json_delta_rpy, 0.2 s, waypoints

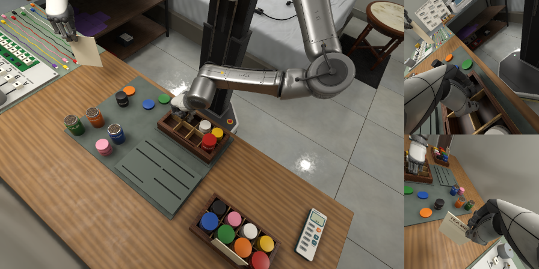R 523 -307 222, 1 0 -100, 77 64 1, 0, tips 18 46 133, 25 60 134, 7 58 132, -11 43 71. L 440 164 50, -2 15 -99, 9 99 15, 20, tips 15 -32 135, 25 -68 134, 6 -66 133, -11 -43 71. Base. Camera 858 465 770, -47 -24 -85, -59 80 10

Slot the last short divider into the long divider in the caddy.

{"right": {"position": {"x": 0.1, "y": -0.5, "z": -0.1}, "rotation": {"roll": 0.4, "pitch": -0.2, "yaw": 0.4}, "thumb": {"thumb_x": 4.2, "thumb_y": 20.2, "thumb_z": -8.9}, "index": {"index_x": -1.6, "index_y": -9.9, "index_z": -4.1}, "middle": {"middle_x": -1.1, "middle_y": -9.0, "middle_z": -4.8}, "ring": {"ring_x": 0.0, "ring_y": 0.0, "ring_z": 0.1}}, "left": {"position": {"x": 2.9, "y": -1.6, "z": 29.1}, "rotation": {"roll": 0.0, "pitch": 0.5, "yaw": 0.0}, "grip": 0.41, "thumb": {"thumb_x": -2.0, "thumb_y": 10.4, "thumb_z": -0.5}, "index": {"index_x": 1.0, "index_y": -15.0, "index_z": 1.0}, "middle": {"middle_x": 0.0, "middle_y": -15.6, "middle_z": 1.9}, "ring": {"ring_x": 0.0, "ring_y": -0.2, "ring_z": 0.1}}}
